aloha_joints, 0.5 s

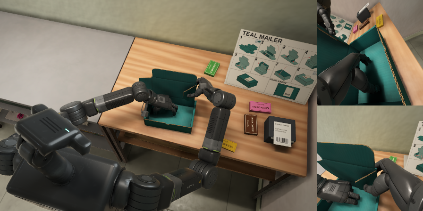R joints 35 31 -1 85 67 -78 15, 559 -263 942, -4 67 -74, 100 7 0, 22, tips 14 20 124, 24 58 125, 6 57 125, -10 40 66, -21 39 59. L joints 55 -2 -65 65 57 -57 -19, 484 -158 797, 1 -1 -100, -30 95 -1, 77, tips 15 -1 124, 24 -93 125, 6 -93 126, -10 -40 66, -21 -39 59. Torso joints 296. Base. Camera -88 -335 1969, 45 16 -88, 28 -96 -4
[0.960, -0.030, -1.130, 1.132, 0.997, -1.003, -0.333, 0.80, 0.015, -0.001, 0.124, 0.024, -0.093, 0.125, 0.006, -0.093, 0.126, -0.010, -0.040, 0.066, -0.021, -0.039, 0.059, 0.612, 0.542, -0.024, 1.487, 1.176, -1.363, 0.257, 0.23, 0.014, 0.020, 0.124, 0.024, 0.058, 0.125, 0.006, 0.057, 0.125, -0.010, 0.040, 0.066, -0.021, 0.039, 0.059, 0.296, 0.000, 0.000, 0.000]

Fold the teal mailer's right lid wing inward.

[0.941, -0.025, -1.135, 1.115, 0.997, -0.985, -0.350, 0.90, 0.016, 0.007, 0.124, 0.024, -0.093, 0.125, 0.005, -0.097, 0.126, -0.010, -0.040, 0.066, -0.021, -0.039, 0.059, 0.613, 0.541, -0.024, 1.485, 1.174, -1.361, 0.257, 0.00, 0.015, 0.043, 0.120, 0.021, 0.044, 0.120, 0.006, 0.042, 0.119, -0.010, 0.040, 0.060, -0.020, 0.040, 0.055, 0.295, 0.000, 0.000, 0.001]
